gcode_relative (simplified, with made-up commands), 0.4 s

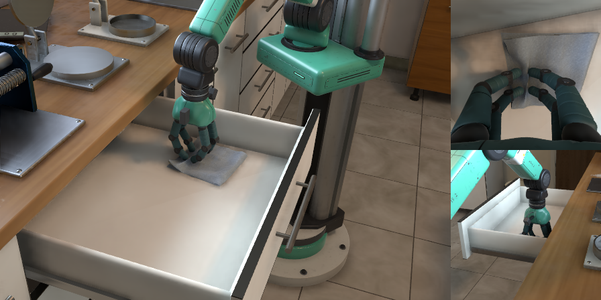R 592 229 750, 0 0 -100, -47 88 0, 10, tips 18 -14 145, 18 12 145, -18 11 145, -18 -12 145. Camera 1143 1090 1433, -50 -67 -55, -82 57 5

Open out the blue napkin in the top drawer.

G91 G1 X-0.1 Y-0.1 Z18.9 A0.0 B0.0 C0.0 S20.3
M100 (thumb) 0.0 -6.3 1.5
M100 (index) 0.0 7.9 1.1
M100 (middle) 0.0 9.1 1.1
M100 (ring) 0.0 -9.3 1.9
